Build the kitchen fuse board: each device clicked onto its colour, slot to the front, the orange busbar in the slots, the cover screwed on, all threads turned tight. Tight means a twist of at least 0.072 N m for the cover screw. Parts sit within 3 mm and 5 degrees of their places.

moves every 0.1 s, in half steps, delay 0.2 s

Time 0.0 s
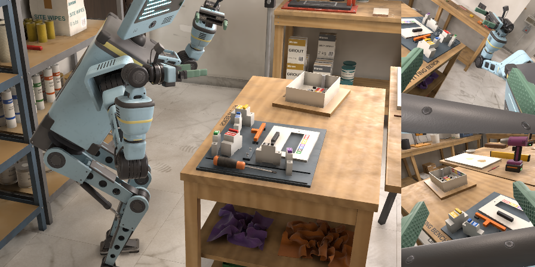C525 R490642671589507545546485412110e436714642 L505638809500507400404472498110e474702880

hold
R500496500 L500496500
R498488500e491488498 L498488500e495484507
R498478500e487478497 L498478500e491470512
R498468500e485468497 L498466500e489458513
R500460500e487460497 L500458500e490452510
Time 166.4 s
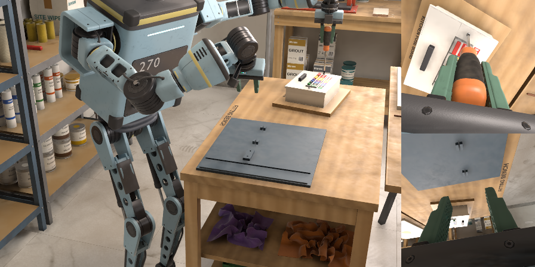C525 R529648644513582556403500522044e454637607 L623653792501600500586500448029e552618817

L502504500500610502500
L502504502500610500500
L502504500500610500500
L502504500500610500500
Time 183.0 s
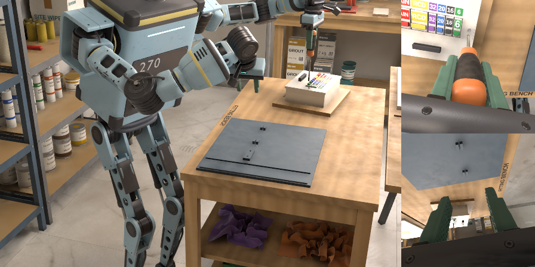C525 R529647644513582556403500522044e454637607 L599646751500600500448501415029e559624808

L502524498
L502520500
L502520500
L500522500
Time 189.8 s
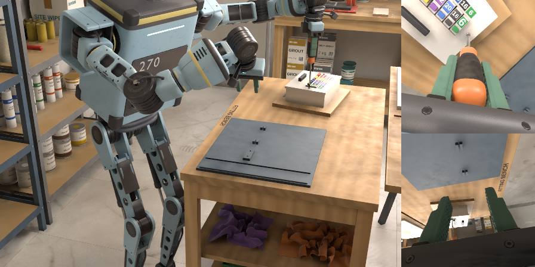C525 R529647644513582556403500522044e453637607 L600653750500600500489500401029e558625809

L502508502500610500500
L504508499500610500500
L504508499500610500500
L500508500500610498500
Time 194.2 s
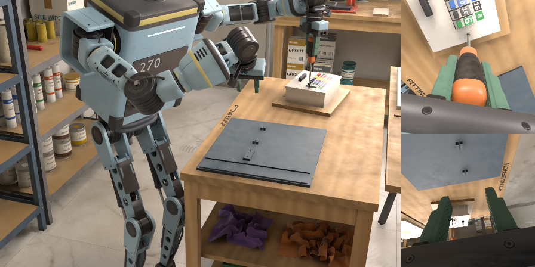C525 R529647644513582556403500522044e454637607 L600652750500600500573500432029e559625808

L500508500500436500500
L500514500500482500500
L500512502500540500500
L500508502500586500500
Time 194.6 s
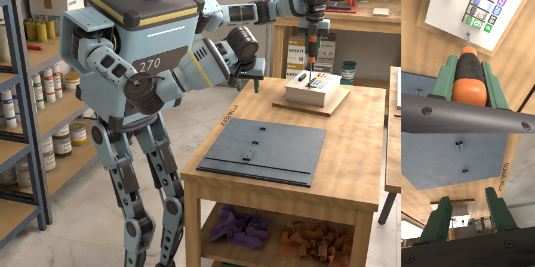C525 R530647644513582556403500522044e454637607 L600653750501600500596500473029e558625809

L498508500502606500500
L500508500502610500500
L502508500502610502500
L504508501500610502500
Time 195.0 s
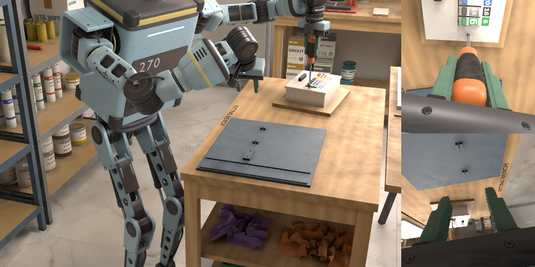C525 R529648644513582556403500522044e454638607 L599653750501600500556500417029e558625809

L502508502500612500500
L498508502500612498500
L500508502500612498500
L502508500502612500500
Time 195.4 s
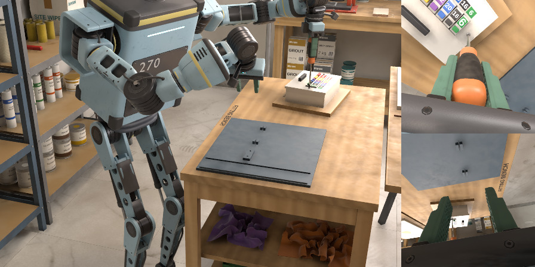C525 R529647644513582556403500522044e454638607 L600653750500600500490500401029e558625809

L502508500502612500500
L504508501500610500500
L502508502500610500500
L503508497502610500500
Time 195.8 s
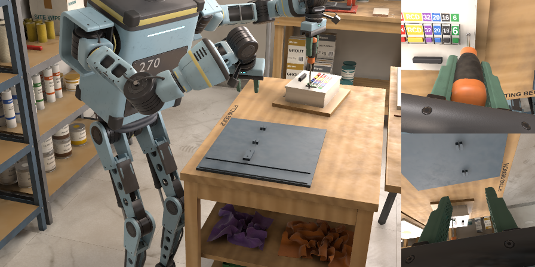C525 R529647644513582556403500522044e454637607 L600653751500600500415500447029e558625809

L503508497502612500500
L504508499500612500500
L502508498500612500500
L502508498500612500500
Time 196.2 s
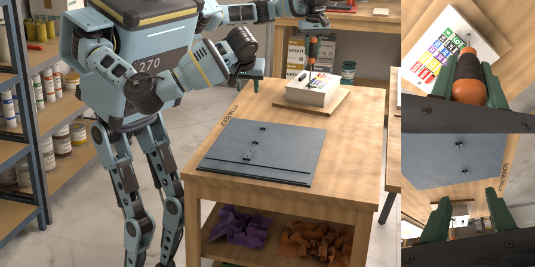C525 R529647644513582556403500522044e454637607 L600653750500600501401500514029e558625809

L502508498500612500500e498494502
L502508498500612500500
L502508498500610500500
L500508498500610500500
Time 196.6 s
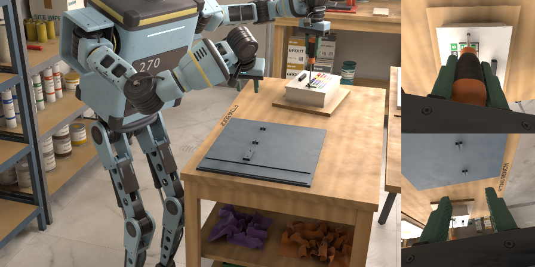C525 R529647644513582556403500522044e454637607 L600653750501600500450500587029e558624809

L500508498500612500500
L499508496502604500500
L501508496502568502500
hold
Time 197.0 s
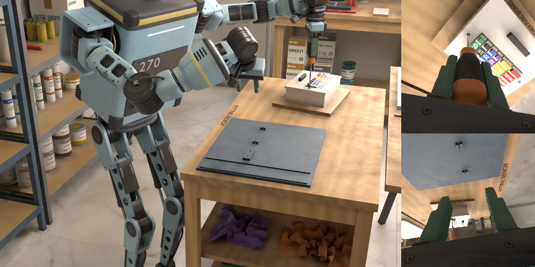C525 R529647644513582556403500522044e454637607 L600653750501600500517500599029e558625809

hold
hold
L500500500
L500494502498494500500
L500492502498458500500
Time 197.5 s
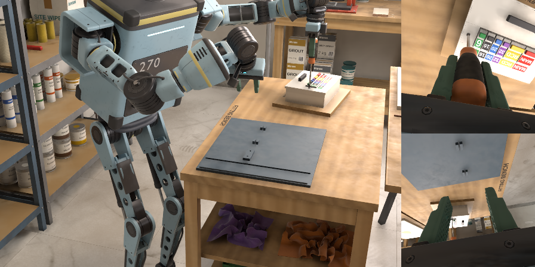C525 R529647644513582556403500522044e454637607 L600653750500600501536499593029e559625808

L500494500500416500500
L498498500500396500500
L500500500500392500500
L500500502498392500500
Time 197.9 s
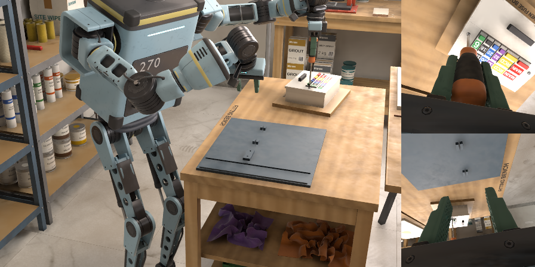C525 R529647644513582556403500522044e454637607 L600652750500600500496500600029e559625808

L498500502498390500500
L498500500500392500500
L502500500500392502500
L500500502498392500500
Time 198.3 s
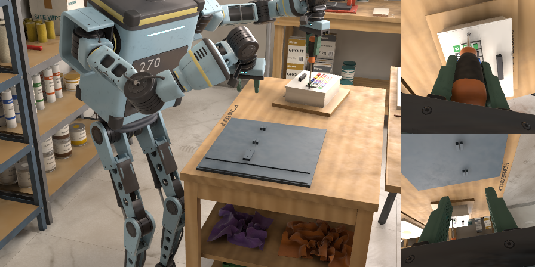C525 R529647644513582556403500522044e454637607 L600652750501600500419500558029e558625809

L498500502498390500500
L498498500500392500500
L498500498500392500500
L498500498500390500500
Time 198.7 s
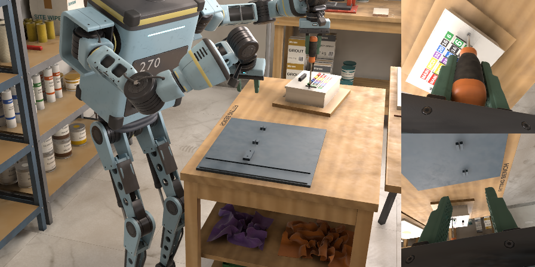C525 R529647644513582556403500522044e454637607 L600652750500600500402500483029e558625809

L496500501498390500500e498494502
L498500500498392500500
L500500498500392500500
L502502498500392502500
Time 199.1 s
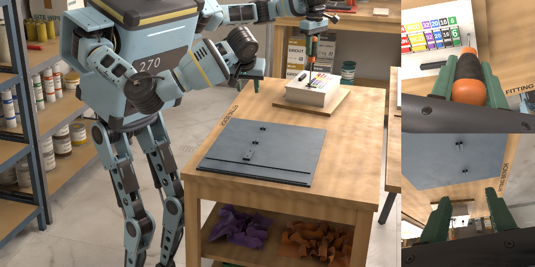C525 R530647644513582556403500522044e454637607 L600652750501600500437500422029e558625809

L502500500498392502500
L498500500498392500500
L498498498500392500500
L500498498500392500500
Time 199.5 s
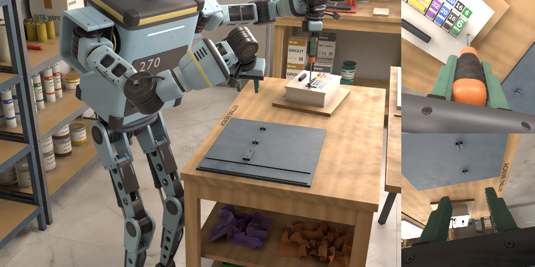C525 R530648644513582556403500522044e454637607 L600653750500600500522500402029e558625809

L502500498500392500500e500498500
L500500498500392500500
L500500500498398500500
L502508502498436502500
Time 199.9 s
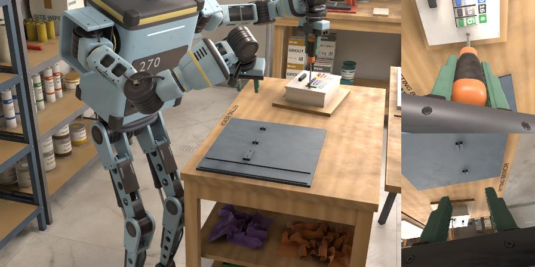C525 R530647644513582556403500522044e453637607 L600652750501600500580500439029e558625808

L502514500500484502500
L500512500500540500500
L500508498502584500500
L500508500502606500500
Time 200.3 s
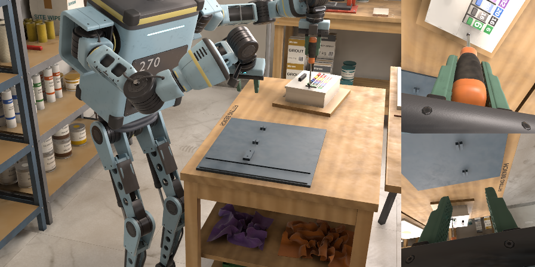C525 R529647644513582556403500522044e453637607 L600653750500600500595500469029e558625809

L500508502500610500500
L500508502500612500500
L500508500502612500500
L502508500502612500500
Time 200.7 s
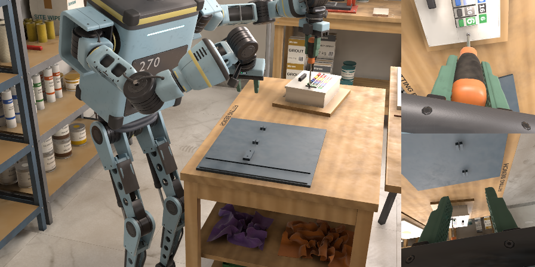C525 R529648644513582556403500522044e453637607 L600653750500600500548500412029e558625809

L502508502500612500500
L502508502500610500500
L500508502500612498500
L504508501500612500500
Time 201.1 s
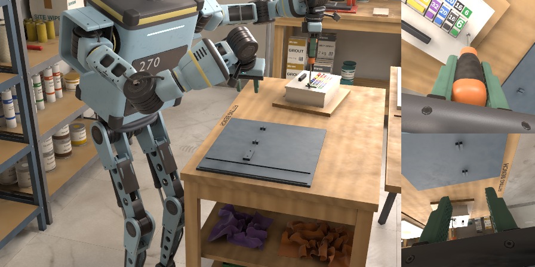C525 R529647644513582556403500522044e453637607 L600653750500600500470500405029e558625809

L504508501500612500500
L503508497502610500500
L502508500500612498500
L500508500500612498500
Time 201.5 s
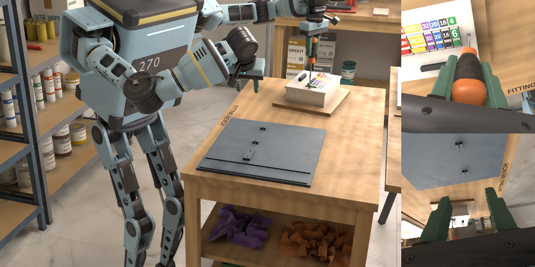C525 R529647644513582556403500522044e453637607 L600654751500600500410500456029e558625809

L503508497500610500500
L501508496502612500500
L502508498500612500500
L502508498500610500500
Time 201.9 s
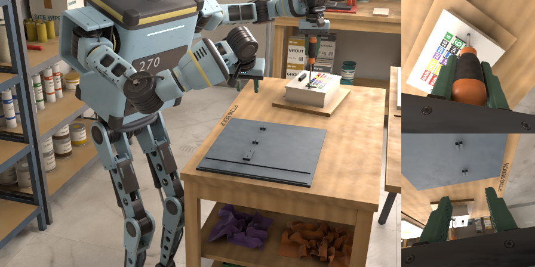C525 R529647644513582556403500522044e453637607 L600654750500600501410500543029e558626808

L502508498500610500500
L502508498500612500500
L500508498500612500500
L500508498500610500500
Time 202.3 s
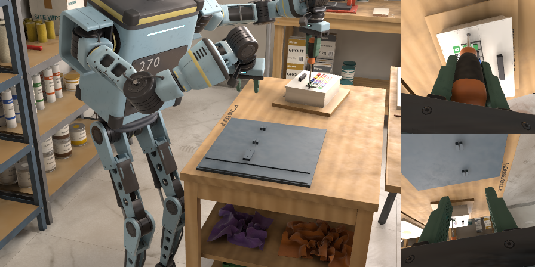C525 R529647644513582556403500522044e453637607 L600654750501600500459500591029e558625809

L500508498500604500500
L502508498500566502500
L502508498500526502500
hold
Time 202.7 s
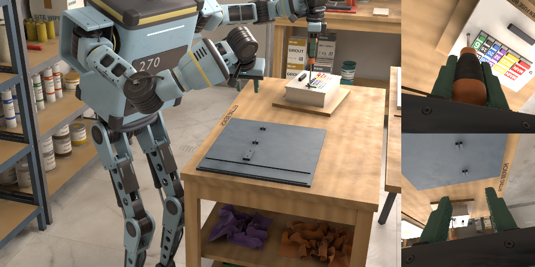C525 R529647644513582556403500522044e453637607 L600654750501600500535500594029e558626808

hold
L500500498500502500500
L500494498500494500500
L500492498500458500500e500492502
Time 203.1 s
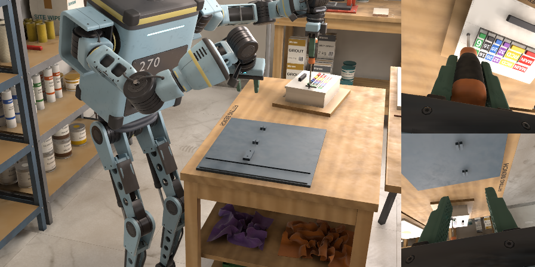C525 R529648644513582556403500522044e453637607 L600653750500600501536499593029e558626808

L500494502498416500500e500490502
L501498504498396500500
L501498504498392500500
L498500500500392500500
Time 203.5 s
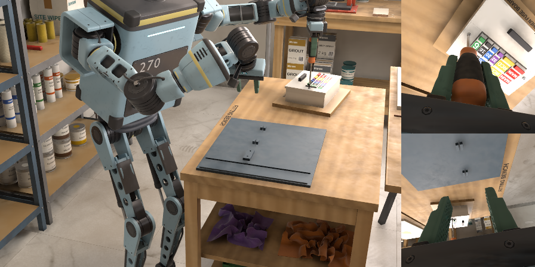C525 R529647644513582556403500522044e454637607 L600652750500600500486500599029e558625808

L498500500500392500500
L500500500500390500500
L500500502498392500500
L498500502498392500500
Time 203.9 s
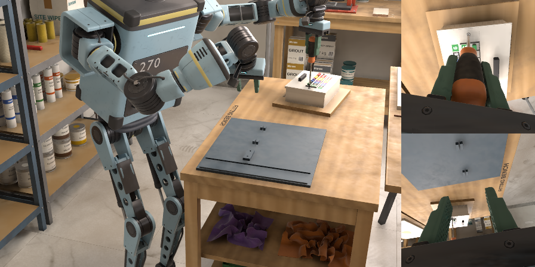C525 R529647644513582556403500522044e454637607 L600653750501600500419500558029e558625809

L498500500500392500500
L500500498500392502500
L500500500498392502500
L498500502498392500500
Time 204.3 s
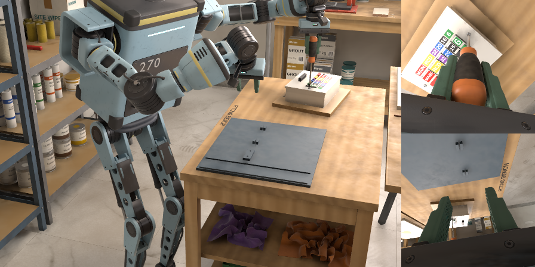C525 R529647644513582556403500522044e454637607 L600653750500600500404500473029e558625809

L498500500500392500500
L498500498500392500500
L497500497500392500500
L500500498500390500500
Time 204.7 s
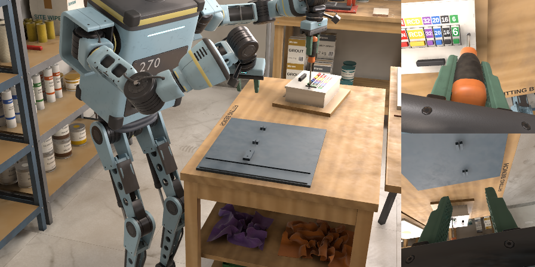C525 R529647644513582556403500522044e454637607 L600653750500600500452500412029e558625809

L500500498500390500500
L498500502498392500500
L498500500498392500500
L502498498500390502500
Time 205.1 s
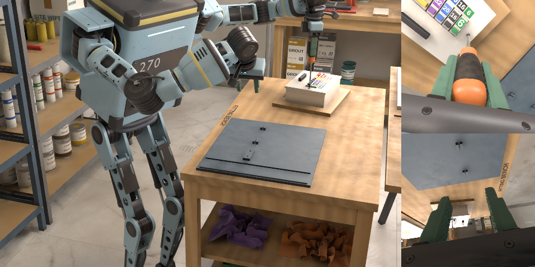C525 R530647644513582556403500522044e454637607 L600653750501600500521500402029e558625809

L503500495500392502500
L502500498500392500500e500496500
L500502500498398500500
L498506502498436500500
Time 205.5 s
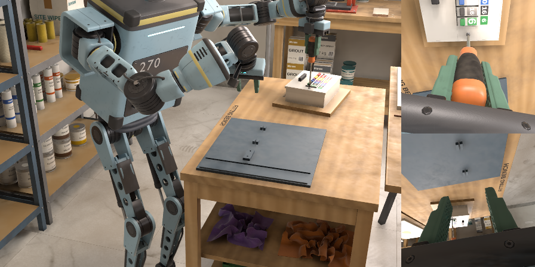C525 R530647644513582556403500522044e454637607 L600653749500600501585500448029e559626808

L498514500500482500500
L500510498502540500500
L502508498502586502500
L502508502500606502500
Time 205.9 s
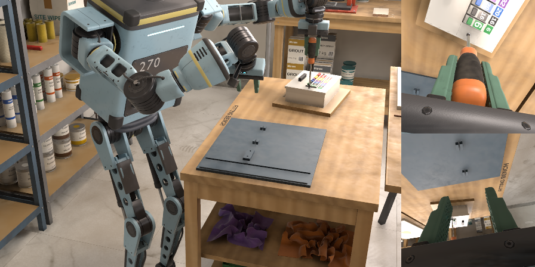C525 R529647644513582556403500522044e454637607 L600654750501600500593499462029e558625809

L500508502500610500500
L500508502500612500500
L500508502500612500500
L502508502500610500500
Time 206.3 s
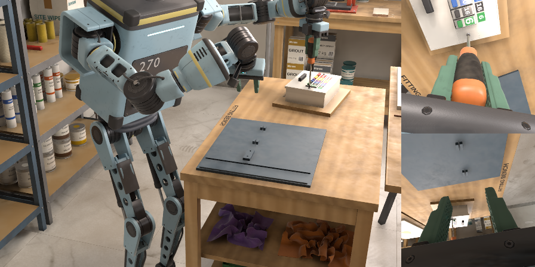C525 R529647644513582556403500522044e454637607 L600654750500600500538500408029e558625809

L502508502500610500500
L502508500502610500500
L500508500502612498500
L504508501500612500500
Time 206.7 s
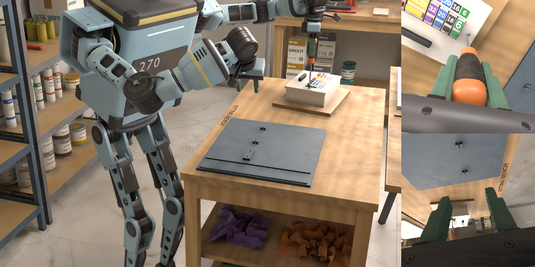C525 R529647644513582556403500522044e454637607 L600654750500600500461500408029e558625809

L502508502500612500500
L504508499500612500500
L504508499500610500500
L504508499500612500500
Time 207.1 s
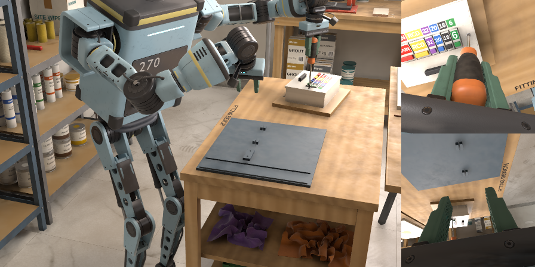C525 R529647644513582556403500522044e454637607 L600654750500600500406500465029e558625809

L500508500500610498500
L500508500500610498500
L501508496502610500500
L505508495502612502500
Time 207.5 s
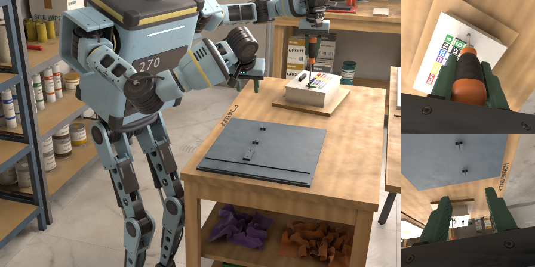C525 R529647644513582556403500522044e454637607 L600654751501600500414501552029e558625810

L503508497500612502500
L500508498500612500500
L498508498500612498500
L500508498500612500500
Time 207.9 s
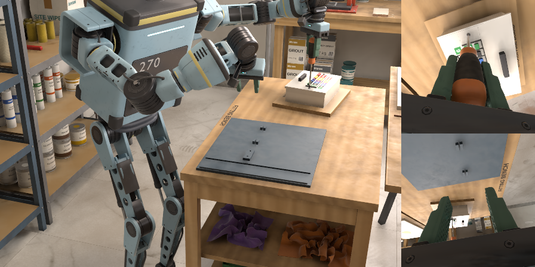C525 R529647644513582556403500522044e454637607 L600654750501600500478500597029e558626809

L502508498500606502500
L502508498500568502500
hold
hold
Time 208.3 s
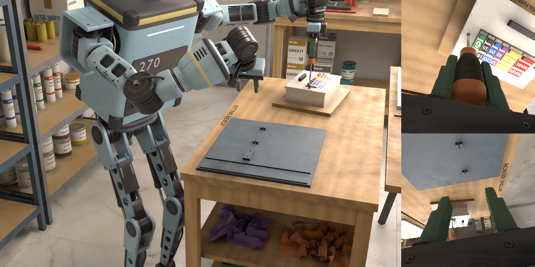C525 R529647644513582556403500522044e454637607 L600654750500600500536500593029e558626808

L500508498500502500500
L500506498
L500500500
L500494498500494500500
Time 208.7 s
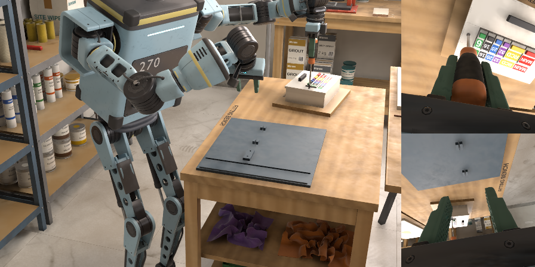C525 R529647644513582556403500522044e454637607 L600654750501600500537499593029e558626808

L500492498500456500500
L500494502498416500500e500494500
L501498504498396500500
L501500504498392500500
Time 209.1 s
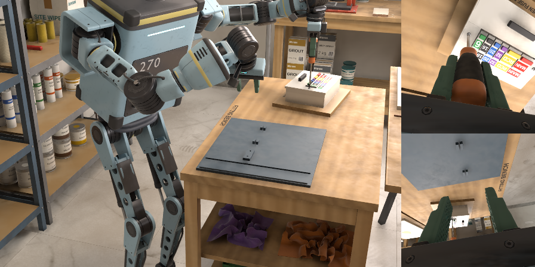C525 R529647644513582556403500522044e454637607 L600653750500600500496500600029e559626808

L502502500500392502500
L502500500500392502500
L498500498500390500500
L498500500500392500500
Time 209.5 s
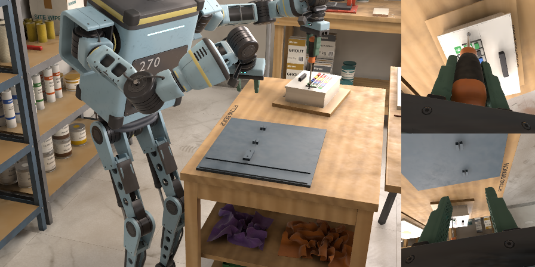C525 R530647644513582556403500522044e453637607 L601653750500600500432500574029e559626808

L499500504498392500500
L498500502498392500500
L498498500500392500500
L498498498500392500500
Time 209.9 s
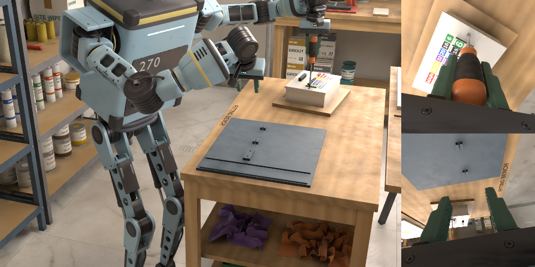C525 R530647644513582556403500522044e453637607 L600653750500600500400500502029e558625809

L498500498500390500500
L498500498500390500500e499492504
L498500498500392500500
L498498502498390500500
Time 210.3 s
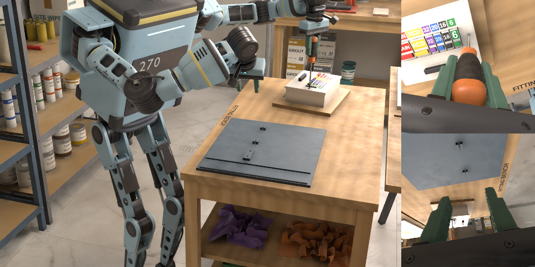C525 R530647644513582556403500522044e454637607 L600653750500600500429501430029e558625809

L500498500498390500500
L498502500498392500500
L502502498500392502500
L502498498500392502500
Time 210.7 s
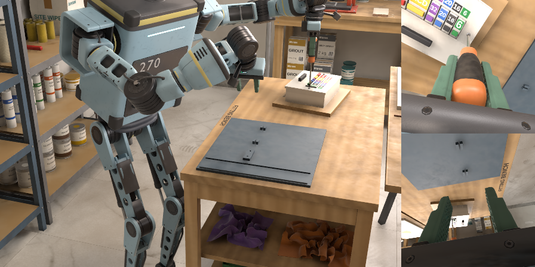C525 R529647644513582556403500522044e454637607 L600653750501600500502500400029e558624809

L499500496500390500500
L500500498500390500500
L500500498500390500500
L500500502498398500500
